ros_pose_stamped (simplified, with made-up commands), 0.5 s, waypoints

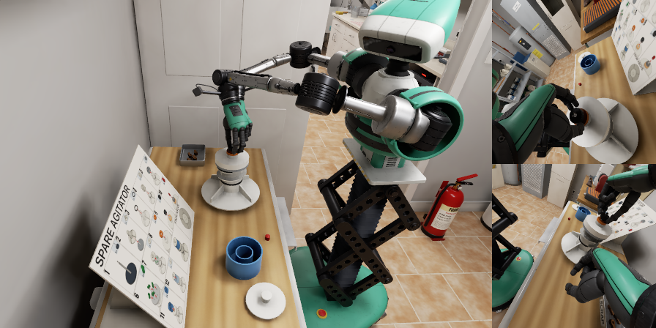R 451 -190 139, -21 4 -98, 17 99 0, 8, tips 15 30 124, 15 63 125, 6 43 74, -10 40 66, -22 39 60. L 509 22 214, 0 0 -100, 41 -91 0, 34, tips 15 -22 124, 23 -71 125, 7 -71 125, -10 -40 66, -21 -39 59. Base. Camera 570 923 751, -10 -83 -56, -99 8 6
right_pose: {position: {x: 0.4509, y: -0.1905, z: 0.1387}, orientation: {x: -0.083, y: -0.991, z: -0.011, w: 0.106}}
right_gripper: {position: 0.0082}
right_thumb: {thumb_x: 0.0148, thumb_y: 0.0301, thumb_z: 0.1240}
right_index: {index_x: 0.0154, index_y: 0.0634, index_z: 0.1254}
right_middle: {middle_x: 0.0061, middle_y: 0.0433, middle_z: 0.0738}
right_ring: {ring_x: -0.0096, ring_y: 0.0402, ring_z: 0.0661}
right_little: {little_x: -0.0217, little_y: 0.0392, little_z: 0.0598}
left_pose: {position: {x: 0.5087, y: 0.0220, z: 0.2135}, orientation: {x: 0.978, y: 0.209, z: 0.000, w: 0.000}}
left_gripper: {position: 0.0341}
left_thumb: {thumb_x: 0.0153, thumb_y: -0.0222, thumb_z: 0.1241}
left_index: {index_x: 0.0235, index_y: -0.0714, index_z: 0.1251}
left_middle: {middle_x: 0.0066, middle_y: -0.0712, middle_z: 0.1252}
left_ring: {ring_x: -0.0095, ring_y: -0.0399, ring_z: 0.0662}
left_little: {little_x: -0.0214, little_y: -0.0393, little_z: 0.0594}
base: {forward: 0.0000, left: 0.0000, turn_left: 0.000}

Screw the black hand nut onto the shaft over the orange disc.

right_pose: {position: {x: 0.4504, y: -0.1898, z: 0.1383}, orientation: {x: -0.089, y: -0.990, z: -0.011, w: 0.107}}
right_gripper: {position: 0.0086}
right_index: {index_x: 0.0146, index_y: 0.0638, index_z: 0.1252}
right_middle: {middle_x: 0.0060, middle_y: 0.0432, middle_z: 0.0739}
right_ring: {ring_x: -0.0096, ring_y: 0.0393, ring_z: 0.0655}
right_little: {little_x: -0.0216, little_y: 0.0392, little_z: 0.0598}
left_pose: {position: {x: 0.5090, y: 0.0210, z: 0.2143}, orientation: {x: 0.976, y: 0.217, z: -0.001, w: 0.001}}
left_gripper: {position: 0.0309}
left_thumb: {thumb_x: 0.0153, thumb_y: -0.0262, thumb_z: 0.1241}
left_index: {index_x: 0.0235, index_y: -0.0679, index_z: 0.1251}
left_middle: {middle_x: 0.0066, middle_y: -0.0672, middle_z: 0.1251}
left_ring: {ring_x: -0.0096, ring_y: -0.0407, ring_z: 0.0658}
left_little: {little_x: -0.0212, little_y: -0.0386, little_z: 0.0588}
base: {forward: 0.0000, left: 0.0003, turn_left: 0.000}
